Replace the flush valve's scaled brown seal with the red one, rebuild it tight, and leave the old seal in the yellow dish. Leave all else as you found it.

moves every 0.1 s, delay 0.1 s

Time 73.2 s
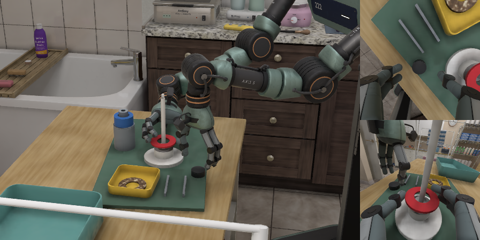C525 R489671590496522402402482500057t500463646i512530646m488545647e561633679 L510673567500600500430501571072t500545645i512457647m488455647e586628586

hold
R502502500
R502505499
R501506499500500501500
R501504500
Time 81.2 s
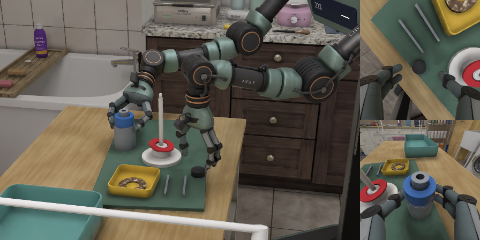C525 R461669609469547417406494533055t500462646i512534647m488535647e554629684 L510673567500600500430501571072t500545645i512457647m488455647e586628586

Rt500533488i500476493m500475493
R502492500t500531489i500478494m500474493
R502479500t500533488i500474493m500470492
R502464497500497500500
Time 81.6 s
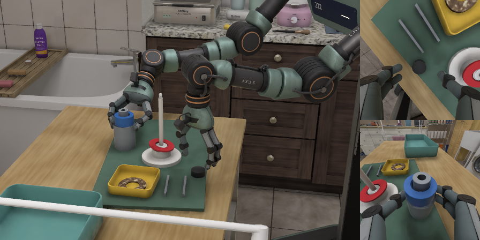C525 R461668609469547418406494533050t500466645i512532646m488535646e554630684 L510673567500600500430501571072t500545645i512457647m488455647e586628586

R504451492500494500500
R508445488501492500500i500475493
R512446485501492500500
R515446483501491500500
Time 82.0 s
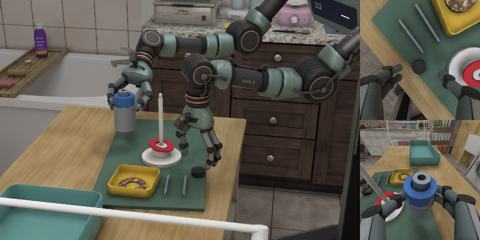C525 R463651606474548416404494526050t500466645i512532646m488535646e553628682 L510673567500600500430501571072t500545645i512457647m488455647e586628586

R519449483501491500500
R524449482501491500500
R529452482501492500500
R533459483501492500500
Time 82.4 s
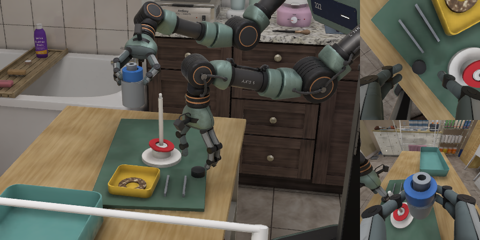C525 R470629598485549414401494514050t500466645i512532646m488535646e550623676 L510673567501600500430501571072t500545645i512457647m488455647e586628586

R537466485501492500500
R535478488501493499500
R526495492500495499500
R516506496500496500500
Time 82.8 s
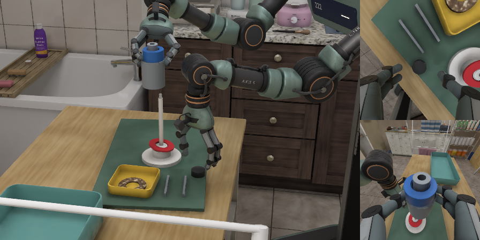C525 R484615591494551414400494503050t500466645i512532646m488535646e553622669 L510673567500600500430501571072t500545645i512457647m488455647e586628586

R507510499
R502508501500499500500
R501505501
hold
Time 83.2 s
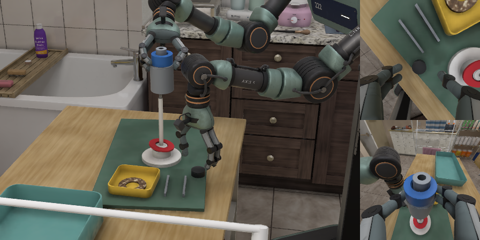C525 R488619590497551414400494499050t500466645i512532646m488535646e556624668 L510673567500600500430501571072t500545645i512457647m488455647e586628586

hold
hold
R502506501 L501510500t500492500i500508500m500508500
R502514501 L501521500t500497500i500502500m500502500
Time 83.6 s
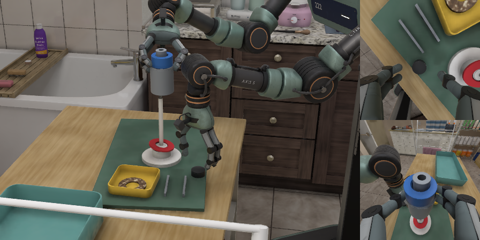C525 R488619590498551414400494499050t500466645i512532646m488535646e556624668 L510673567500600500430500571072t500545645i512457647m488455647e586628586

R502527501 L502522500t500486498i500511499m500510499
R501534501 L501513500t500495500i500505500m500505500
R502539501 L501506500t500495500i500505500m500505500
R501536501 L501502501t500496500i500503500m500504500
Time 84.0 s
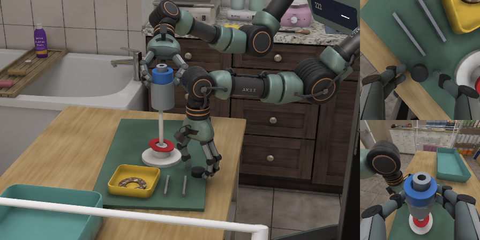C525 R488632590498551414400494499050t500466645i512532646m488535646e559627670 L510682566501600500430501571053t500534645i512465646m488464647e587629586

R501536501 L501500501t500484497i500512498m500512498
R501539501 Lt500497500i500503500m500503500
R502539501 Lt500504501i500499500m500499500
R502539501 Li500495501m500496501
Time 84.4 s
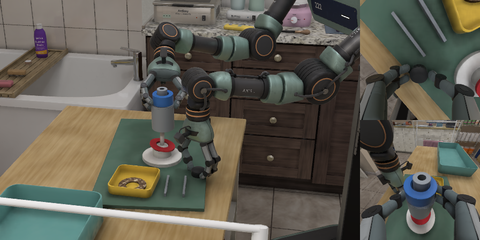C525 R488648590498551414400494499050t500466645i512532646m488535646e562631672 L510682567500600500430501571038t500526644i512472646m488470646e587629586

R501530501
R501519500
R502514499501500500500
R502514499502500500500
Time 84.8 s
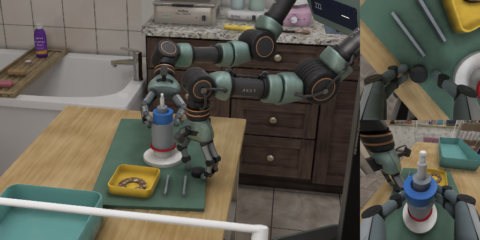C525 R488659590497550413400494499050t500466645i512532646m488535646e563632674 L510682567500600500430501571049t500533645i512468646m488467647e587629586

R502518499
R502520498503500499500
R502523499504500498500
R502527499
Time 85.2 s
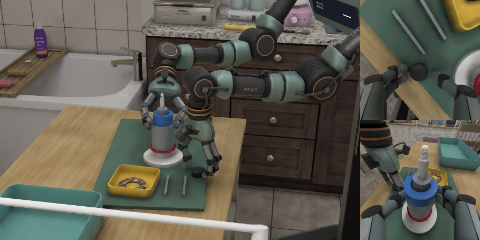C525 R488660590496550414400492499050t500466645i512532646m488535646e562631673 L511681567500600499430501571049t500534645i512468646m488467647e587629585

R502528498
R502528499505500497500m500472492
hold
hold
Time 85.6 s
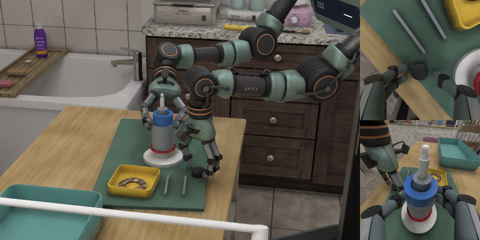C525 R488660590496550414400491500050t500466644i512532645m488535646e561631673 L511681567500600499430500571049t500534645i512468646m488467647e587628585

R502529499
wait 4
L496503497
L495504497
L494505496
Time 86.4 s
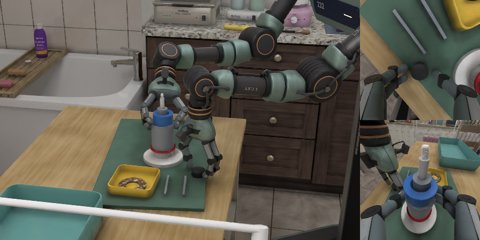C525 R488660590496550414400491499050t500466644i512531645m488535646e561631673 L511681567500600499430500571049t500534645i512468646m488467647e587628585

L495504496
hold
hold
R503522499t500530490i500478495m500475494 Lt500498500i500501500m500502500
